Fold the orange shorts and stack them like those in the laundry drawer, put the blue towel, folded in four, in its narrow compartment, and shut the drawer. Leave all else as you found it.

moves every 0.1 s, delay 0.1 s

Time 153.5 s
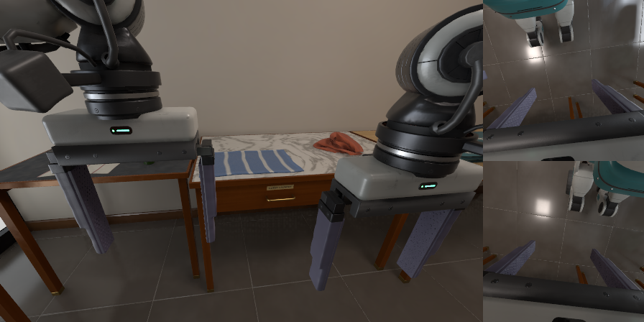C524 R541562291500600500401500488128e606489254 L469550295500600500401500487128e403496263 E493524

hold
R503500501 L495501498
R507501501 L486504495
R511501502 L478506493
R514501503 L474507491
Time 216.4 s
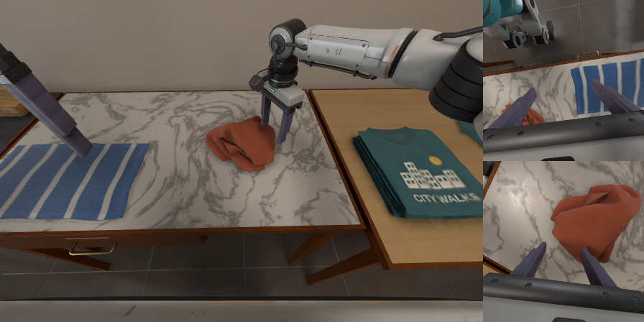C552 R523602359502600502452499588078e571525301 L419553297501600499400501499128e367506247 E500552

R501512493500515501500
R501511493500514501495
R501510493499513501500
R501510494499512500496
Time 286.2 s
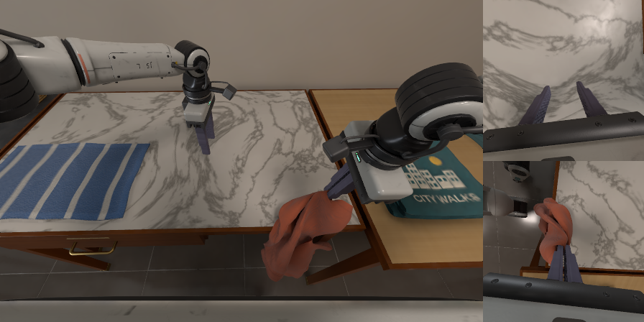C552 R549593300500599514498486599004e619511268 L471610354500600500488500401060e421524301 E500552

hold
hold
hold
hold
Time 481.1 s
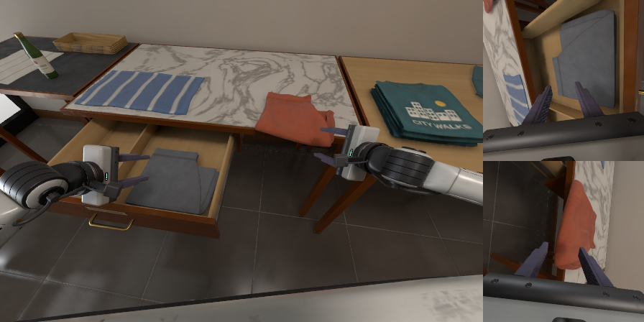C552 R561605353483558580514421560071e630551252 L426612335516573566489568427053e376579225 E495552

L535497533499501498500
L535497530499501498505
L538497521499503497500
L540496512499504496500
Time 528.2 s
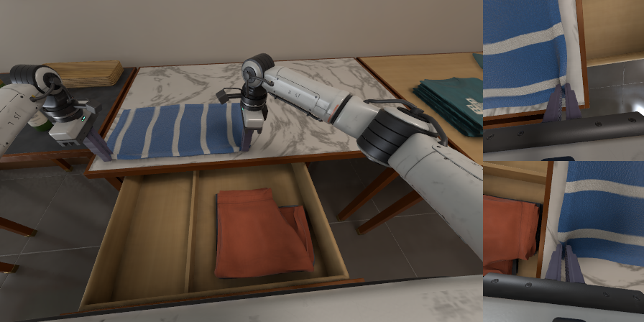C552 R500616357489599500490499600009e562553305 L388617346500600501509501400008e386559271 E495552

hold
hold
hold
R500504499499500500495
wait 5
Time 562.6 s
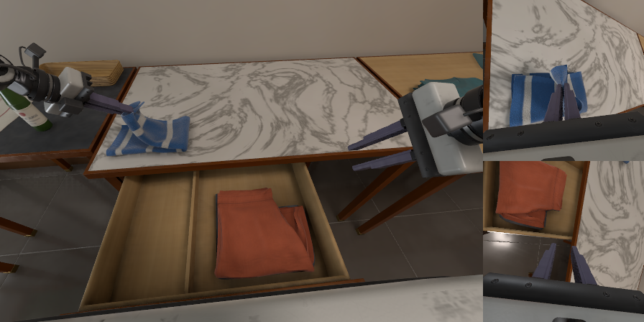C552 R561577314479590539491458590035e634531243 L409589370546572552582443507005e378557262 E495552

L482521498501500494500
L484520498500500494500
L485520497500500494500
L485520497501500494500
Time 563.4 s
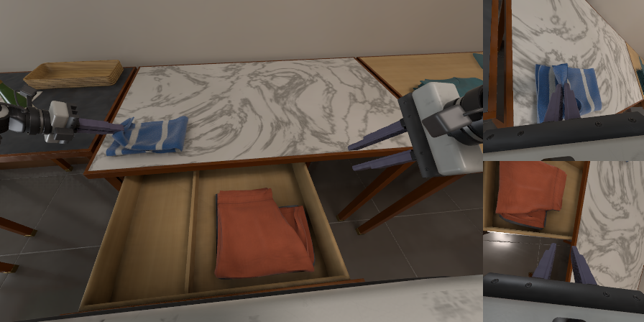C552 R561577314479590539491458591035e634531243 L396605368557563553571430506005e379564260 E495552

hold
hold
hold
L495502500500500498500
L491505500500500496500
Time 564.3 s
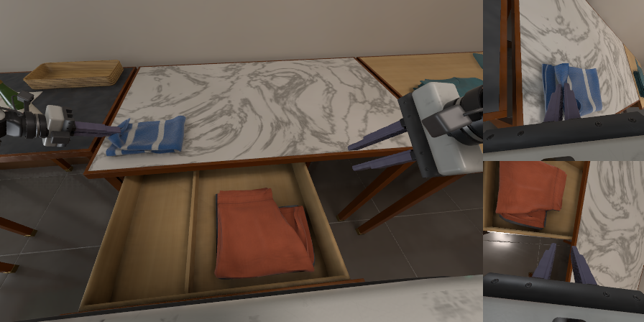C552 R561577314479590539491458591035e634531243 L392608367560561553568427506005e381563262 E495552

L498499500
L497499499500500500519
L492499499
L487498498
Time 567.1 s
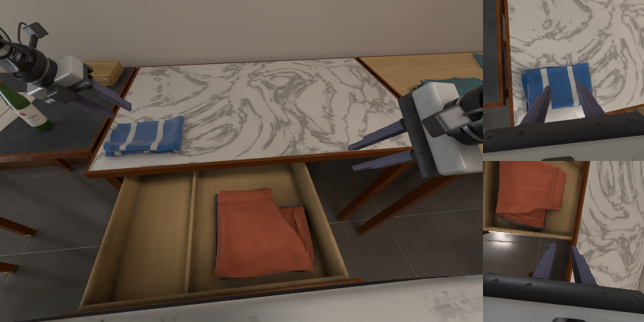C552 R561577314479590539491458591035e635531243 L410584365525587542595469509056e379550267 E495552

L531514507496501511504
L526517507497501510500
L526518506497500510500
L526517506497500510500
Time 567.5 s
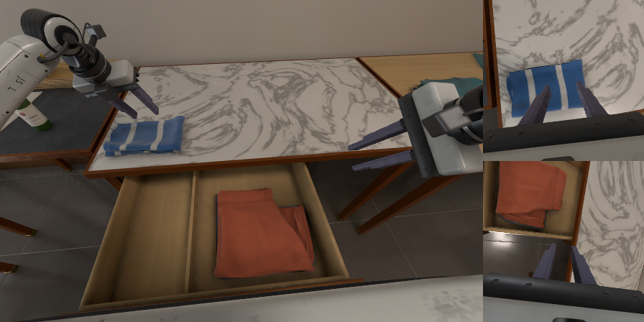C552 R561577314479590539491458590035e634531243 L424590369510593536599486509060e390550278 E495552

L526517507497500511504
L526517507496500511500
L525516506497500510500
L515516504498500506500
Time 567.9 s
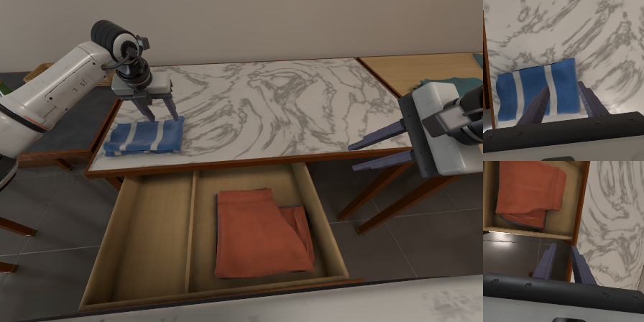C552 R561577314479590539491458591035e634531243 L436597372494595531600503509064e403549287 E495552

L506516501500500503500
L502516500
L501515500500501501500
L501509500
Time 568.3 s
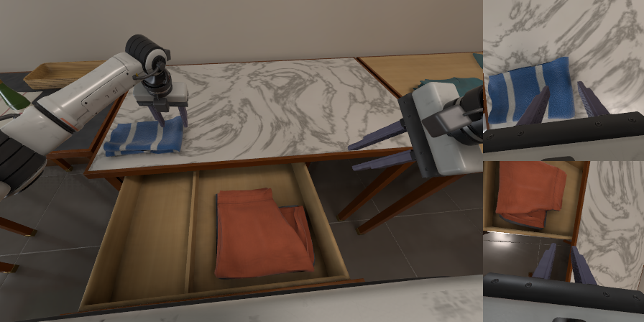C552 R561577314479590539491458590035e634531243 L440604372488595530599510510064e409551289 E495552

L501503500500500500500
L500500500
hold
hold
L500504500
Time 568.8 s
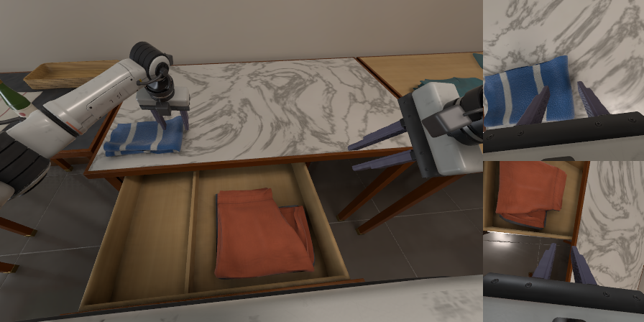C552 R561578314479590539491458591035e634531243 L440607373488595530599510509064e409552289 E495552

L500509500
L499512500
L499513500
L500512500
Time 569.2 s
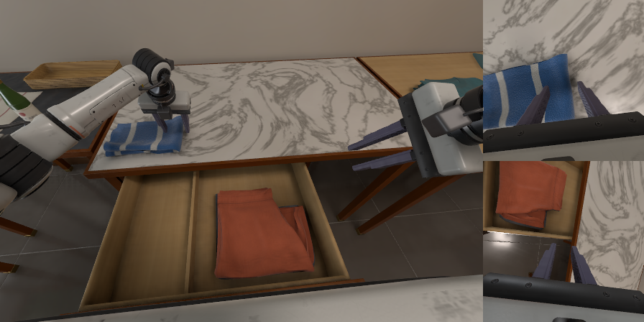C552 R561578314479590539491458591035e634531243 L440611373488595530599510509064e409553289 E495552

L500510500
L500506500
hold
hold
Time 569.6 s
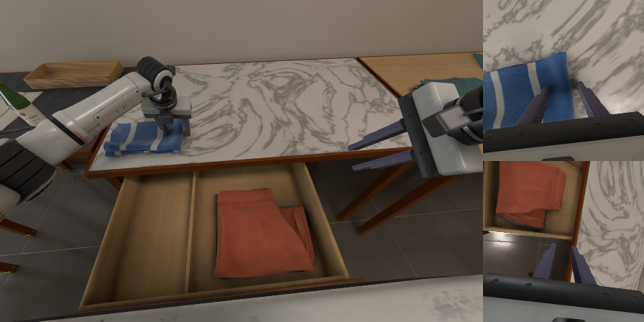C552 R561578314479590539491458590035e634531243 L440614373487595530599510509064e409555289 E495552

hold
L500502500
hold
L500502500
L500502500
hold
L500503500500499500492
hold
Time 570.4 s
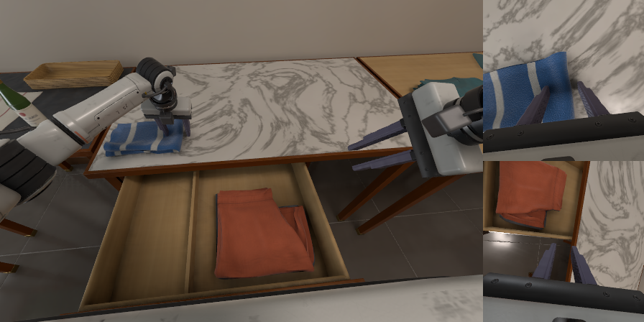C552 R561578314479590539491458590035e634531243 L440614373487595530599510509064e409555289 E495552

hold
hold
hold
hold
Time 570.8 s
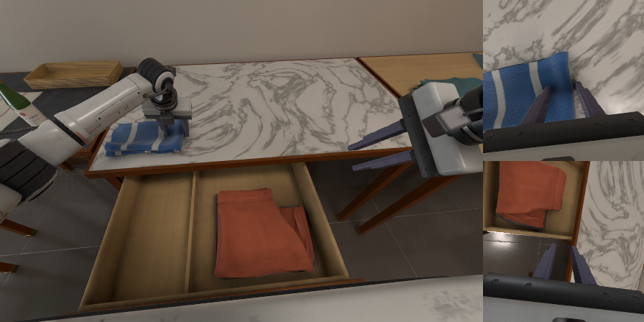C552 R561577314479590539491458590035e634531243 L440614373486594530599511510056e410555289 E495552

L501502499500501499492
hold
L501503500499500499490
hold
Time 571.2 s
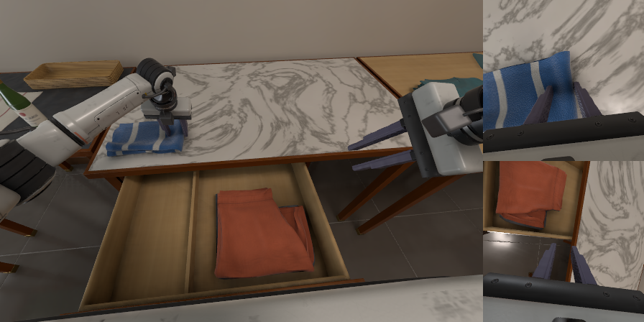C552 R561577314479590539491458590035e634531243 L440614373487594530599511509048e409555288 E495552

L502503500500500499490
L501504500500500499490
L501504500500500499492
hold
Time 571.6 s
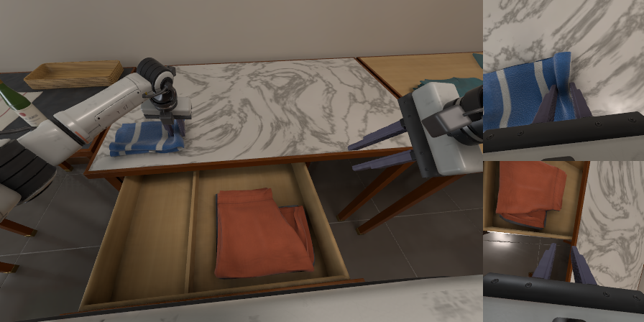C552 R561577314479590539491458590035e634531244 L440614373487594530599511510029e409555289 E495552

L501504499499500500492
hold
hold
L502505500
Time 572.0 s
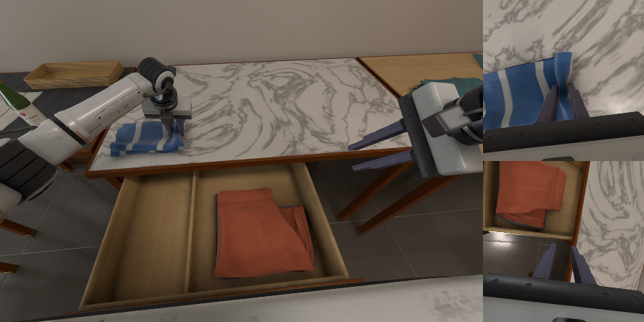C552 R561577314479590539491458590035e634531244 L440614373486594530599512510023e410555289 E495552

hold
L500500500500500500500
hold
hold
hold
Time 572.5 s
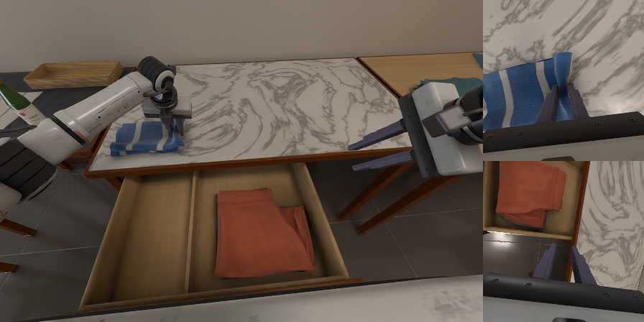C552 R561578314479590539491458591035e634531243 L440614373485594530599512510022e410555289 E495552

hold
L500502500500500499490
L500502500500500500490
L501502500500500500490
hold
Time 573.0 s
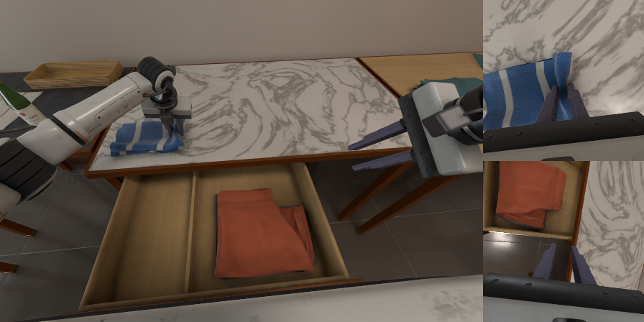C552 R561577314479590539491458590035e634531243 L440614373485594530599512510022e410555289 E495552

L501502500499500499490
L501503500499500499492
L501503500500500500492
L501504500500501500493
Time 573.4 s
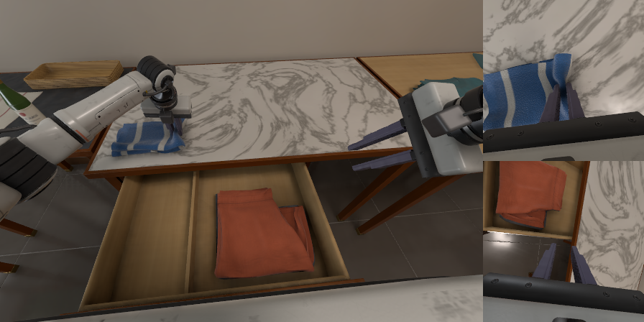C552 R561577314479590539491458590035e634531243 L440613373485594530599512510014e410554289 E495552

L501504500499501499493
L501503499499500499493
hold
L501504500
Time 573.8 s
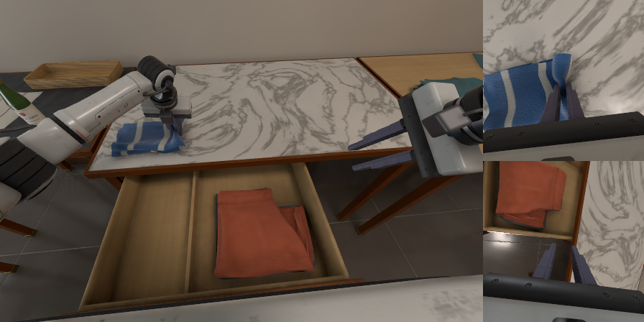C552 R561577314479590539491458590035e634531243 L440613373485594530599512510013e410554289 E495552

hold
hold
L500494499
L499485498
L498479499
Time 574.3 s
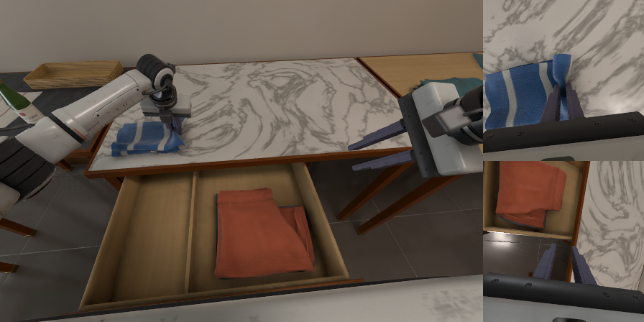C552 R561578314479590539491458591035e634531243 L439612372486594530599512510013e410554289 E495552

L496475499500501500500
L492472499
L490469499
L488468498499500501500
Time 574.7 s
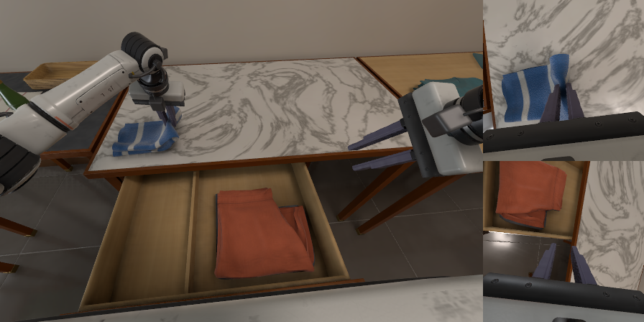C552 R561577314479590539491458591035e634531243 L437601372486594530599512509013e407549289 E495552

L487467498499500502500
L488467498500500502500
L488468498500500502500
L485469497
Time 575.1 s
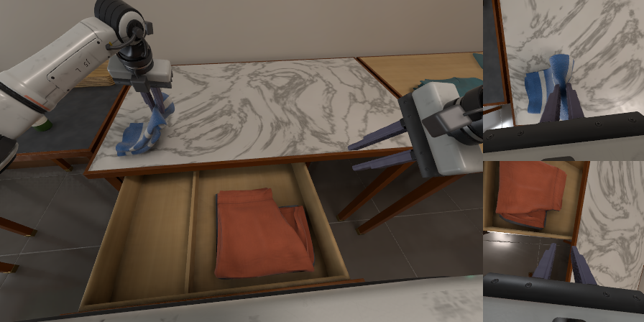C552 R561577314479590539491458591035e634531243 L432586371484594529599514509013e404543289 E495552

L482471496500499501500
L481472495500500502500
L481472495
L481471496499500502500
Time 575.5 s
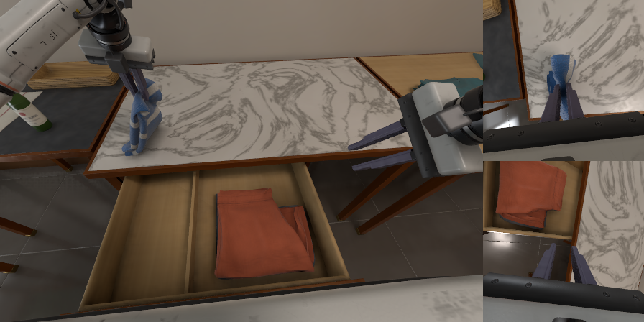C552 R561577314479590539491458591035e634531243 L424574369482594529598516509013e401536288 E495552

L482472496499500502500
L488478494500505502500
L494484492500511502500
L497487492500514502500
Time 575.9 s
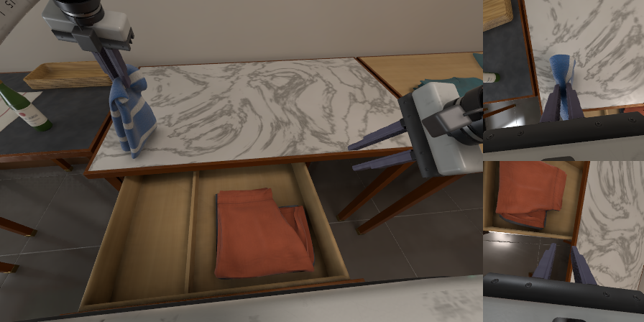C552 R561578314479590539491458591035e634531243 L418563367481594530598519504013e398530287 E495552

L497486492500514502500
L497486492500514501500
L497487492500514501500
L500492493500515501500
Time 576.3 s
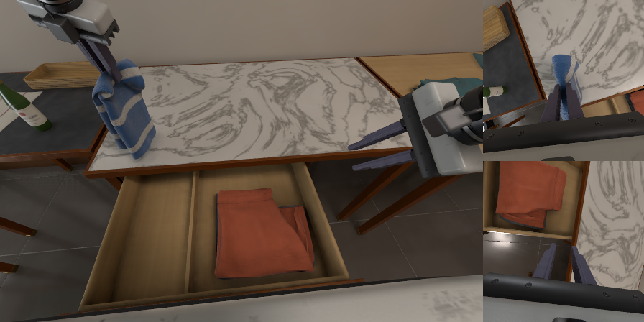C552 R561578314479590539491458591035e634531243 L416557363485593534596521483013e393529283 E495552

L502497494501516501500
L503500494501516501500
L503500494501515501500
L503500495501515501500
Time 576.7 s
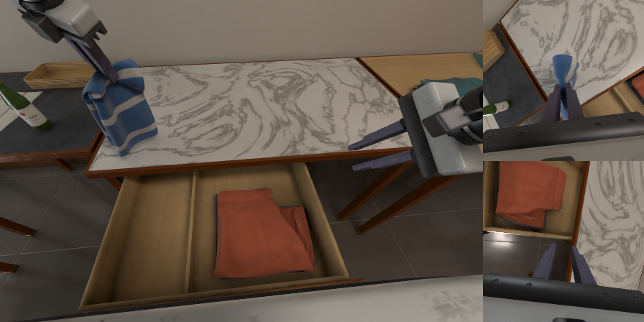C552 R561577314479590539491458591035e634531243 L417556361492592538590523462013e388529280 E495552

L502499494501516501500
L503499494501516501500
L503499494501515501500
L503500494501515501500
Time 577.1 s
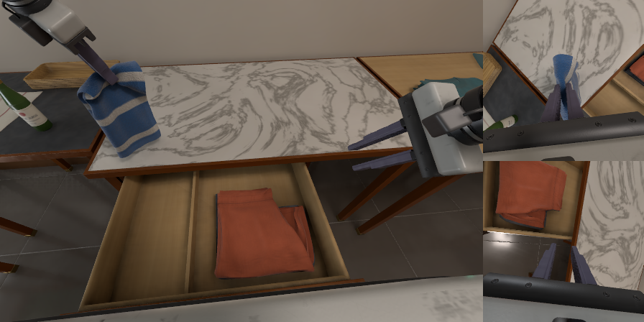C552 R561577314479590539491458591035e634531243 L418555358499592540578526443013e384531276 E495552

L502499493501515501500
L503499493501515501500
L503499493501516501500
L503500494501516501500
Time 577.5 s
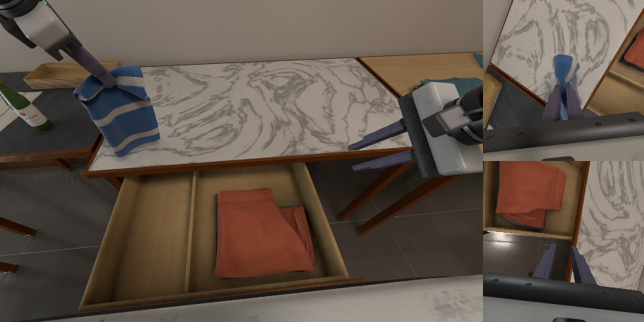C552 R561577314479590539491458591035e634531243 L419555355507591541563528428012e381532273 E495552

L503499494501515501500
L503499493501515501500
L503499493501515501500
L502500493501516501500
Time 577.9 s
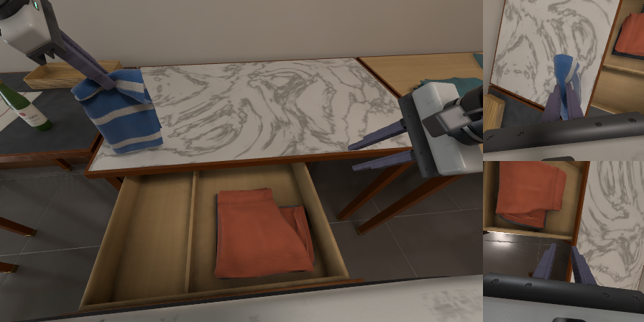C552 R561578314479590539491458591035e634531243 L421555352515590540545530416012e378533270 E495552

L503499493501516501500
L503499493502515501500
L502500493502515501500
L502500492501516501500
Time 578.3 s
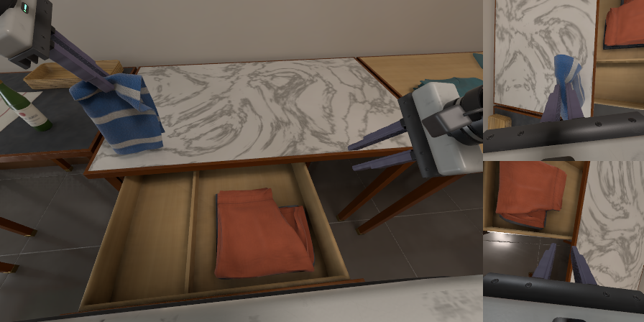C552 R561578314479590539491458591035e634531243 L422555349522590538524532409012e377534268 E495552

L503499493501515501500
L502499496501509501500
hold
hold
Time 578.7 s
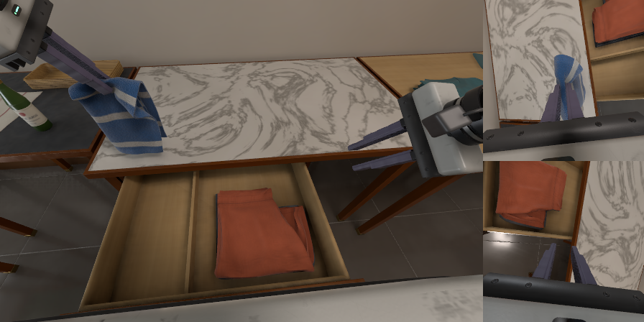C552 R561578314479590539491458591035e634531243 L422554347528590535508534406012e376534267 E495552

hold
hold
hold
hold
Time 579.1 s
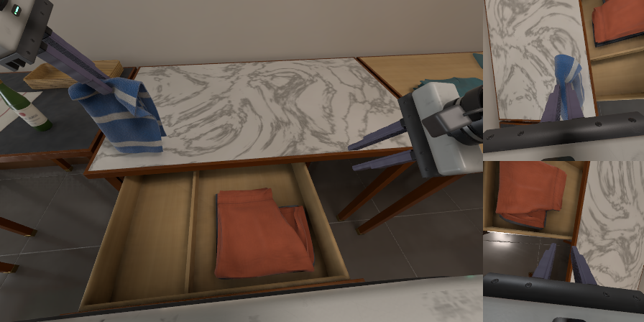C552 R561578314479590539491458591035e634531243 L422555347527590535509534406012e376534267 E495552

hold
hold
hold
hold
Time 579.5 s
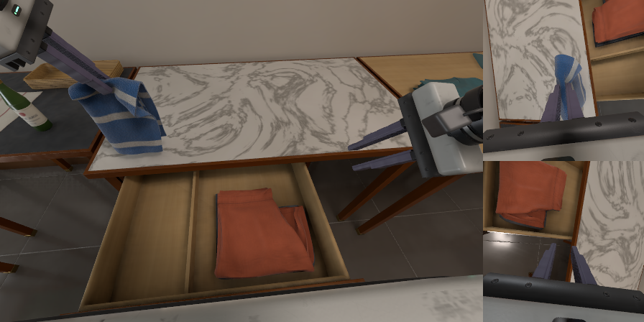C552 R561578314479590539491458591035e634531243 L422554347527590535509534406012e376534267 E495552

hold
hold
hold
hold
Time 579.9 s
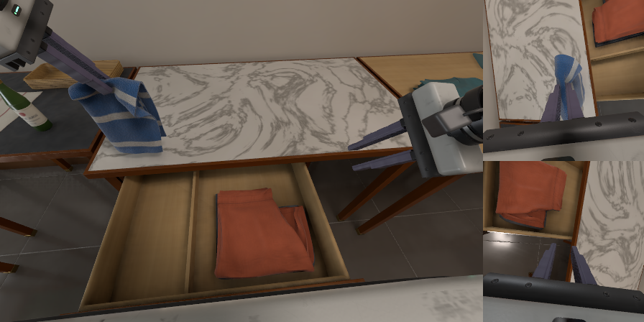C552 R561578314479590539491458591035e634531243 L422554347527590535509534406012e376534267 E495552

hold
hold
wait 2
B497500500
B488500500
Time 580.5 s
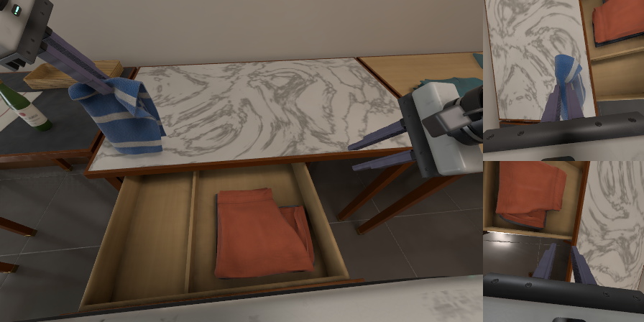C552 R561578314479590539491458591035e634531243 L422555347527590535509534406012e376534267 E495552

B475500500
B461500499
B450500499
B442500499
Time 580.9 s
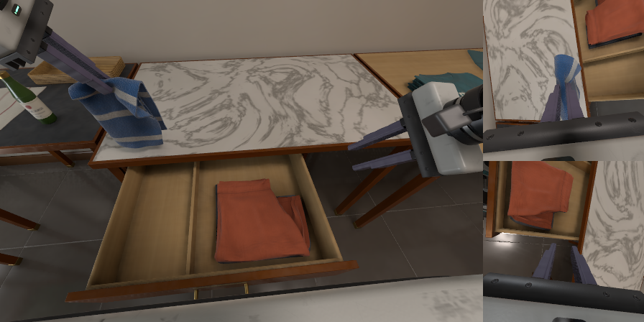C553 R561578314479590539491459591035e634531246 L423555347527590534509533406012e376534269 E495552

B439500499
B440500499
B445500499
B453500499
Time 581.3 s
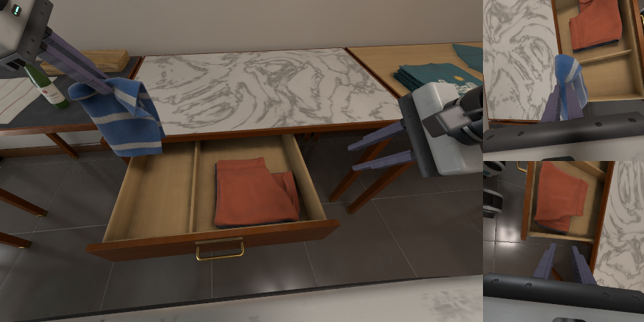C552 R561577314479590539491458590035e634531247 L422554347527590535509534406012e375534270 E495552

B464500499
B478500500
B491500500
hold
